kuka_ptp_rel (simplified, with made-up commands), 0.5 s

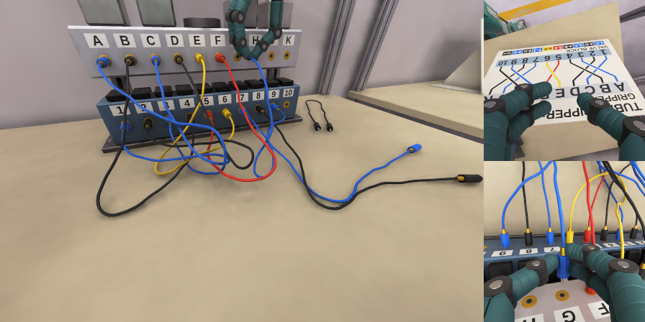R joints 104 60 -87 78 116 -76 -58, 553 -177 180, 2 26 -97, -10 96 25, 7, tips 0 -14 145, 12 8 147, -12 11 145. L joints 88 118 -46 109 122 -115 -83, 264 454 363, -1 1 -100, 30 95 1, 27, tips 0 22 146, 12 -21 147, -12 -21 147. Torso joints 478. Base. Head -20 35. Camera 191 -30 198, 77 -28 -58, -34 -94 0

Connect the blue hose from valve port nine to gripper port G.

R: PTP_REL {A1 -0.78, A2 -2.57, A3 0.04, A4 -4.41, A5 -0.07, A6 -0.50, A7 -2.29}
R: GRIP(0.0)
R: SET_thumb({thumb_x 0.0, thumb_y -2.5, thumb_z 0.8})
R: SET_index({index_x 0.0, index_y 0.9, index_z 0.2})
R: SET_middle({middle_x 0.0, middle_y 1.0, middle_z 0.5})
L: PTP_REL {A1 -0.01, A2 -0.02, A3 -0.03, A4 -0.11, A5 -0.06, A6 0.01, A7 -0.10}
L: GRIP(26.6)
